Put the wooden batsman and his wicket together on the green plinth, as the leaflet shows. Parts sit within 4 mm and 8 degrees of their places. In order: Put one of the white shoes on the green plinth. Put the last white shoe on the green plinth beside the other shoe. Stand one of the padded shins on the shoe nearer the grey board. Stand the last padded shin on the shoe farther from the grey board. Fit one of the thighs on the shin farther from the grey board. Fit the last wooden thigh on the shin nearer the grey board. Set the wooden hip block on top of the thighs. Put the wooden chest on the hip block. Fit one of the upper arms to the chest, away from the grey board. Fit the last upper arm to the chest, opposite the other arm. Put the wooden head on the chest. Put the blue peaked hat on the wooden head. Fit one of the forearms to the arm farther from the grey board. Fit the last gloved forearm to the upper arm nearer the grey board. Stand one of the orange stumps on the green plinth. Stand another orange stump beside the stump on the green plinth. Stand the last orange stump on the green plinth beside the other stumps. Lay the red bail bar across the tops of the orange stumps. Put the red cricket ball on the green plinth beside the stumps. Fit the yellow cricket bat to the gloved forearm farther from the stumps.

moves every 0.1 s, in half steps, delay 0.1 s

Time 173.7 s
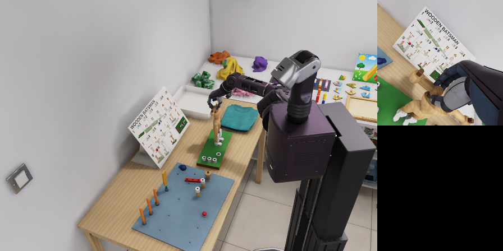C540 R518764598498600499407499537014t514527603i520554605m505553605r491536547l482535542e591718547

R499508496
R499508496
R499508498
R499506498t499516494
hold
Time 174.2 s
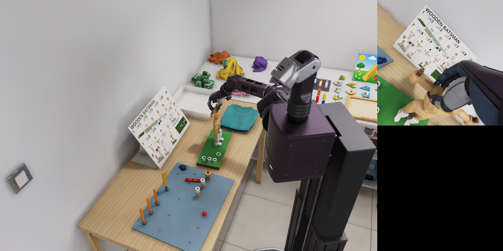C540 R518766598498600499407499537014t514527603i520554605m505553605r491536547l482535542e590719547

hold
Rt500513495i499493498m500493497
Rt500510497i499495499m500495498
hold
hold
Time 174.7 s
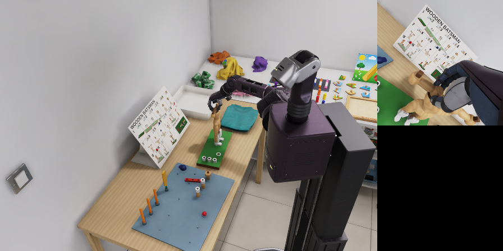C540 R518766598498600499407499537014t512527603i520554605m505554605r491536547l482535542e590719547

R499504496t501511497
R499510496t501508498i499496499m500496499
Rt500503499i500499499m500499499
Rt500499500i500501500m500501500
R499500498t500497500i500503500m500503500
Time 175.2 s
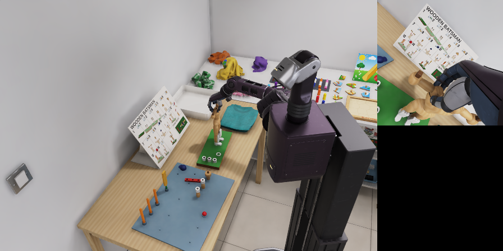C540 R518768598498600499407499537016t512526604i520555605m505554605r491536547l482535542e590720547

Rt500495500i500505500m500505500
Rt500492500i500506500m500506500r500499504l500499503
Rt500494500i500504500r500499503l501497503
Rr500498506l500499504
R497496499r500500503l501498503
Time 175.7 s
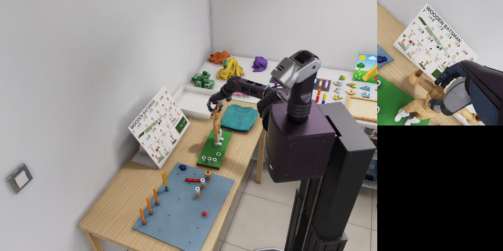C540 R518768598498600499407499537030t512519604i520561605m505561605r491535550l482533545e590720547

R497478499r500500503
R498458494r500500502l501499502
R495440478
R489438459t500493500i500507500m500507500r500500502l500500501
R481460428500502500500t500492500i500508500m500508500l500500501
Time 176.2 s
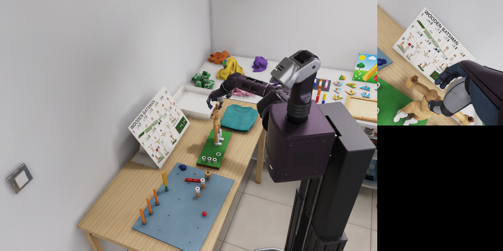C540 R518759596498600499407499537031t512518604i520561605m505562605r492534554l482532548e593716547

R474496403499504498500r500500501
R471526394499504498500
R469544394l500501501
R472558402500502500500
R474568408500504500500
